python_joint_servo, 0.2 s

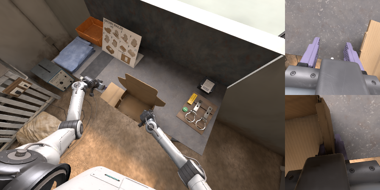R joints 15 4 -63 72 10 -69 65, 403 22 824, 32 -7 -94, -20 -98 0, 13. L joints 10 18 25 61 -43 -54 2, 495 482 854, 33 -7 -94, -20 -98 0, 56. Torso joints 623. Base. Camera 213 19 1730, 34 12 -93, 34 -94 0
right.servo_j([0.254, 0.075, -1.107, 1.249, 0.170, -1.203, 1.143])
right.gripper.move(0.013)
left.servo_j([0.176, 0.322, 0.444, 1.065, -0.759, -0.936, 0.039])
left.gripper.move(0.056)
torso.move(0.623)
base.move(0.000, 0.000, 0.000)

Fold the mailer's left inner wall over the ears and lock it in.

right.servo_j([0.259, 0.080, -1.139, 1.239, 0.192, -1.188, 1.153])
right.gripper.move(0.004)
left.servo_j([0.137, 0.274, 0.480, 1.214, -0.835, -1.025, 0.117])
